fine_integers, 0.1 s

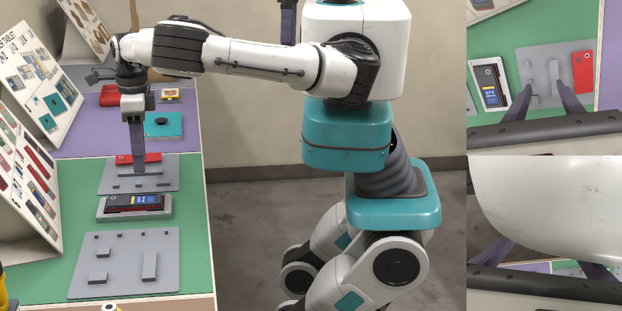R 185 -105 1060, 0 0 -100, 0 100 0, 128. L 495 139 853, 0 0 -100, 29 -96 0, 58. Base. Camera 88 1206 1371, 16 -90 -41, -99 -17 -1
18466,-10492,105970,-6,31410,-21,12800,49511,13925,85272,-31064,-4581,69,5818,0,0,0

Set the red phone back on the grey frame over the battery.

18484,-10449,105935,-6,31413,-6,12800,51637,8873,84772,-31044,-4717,69,5818,-5,2,0
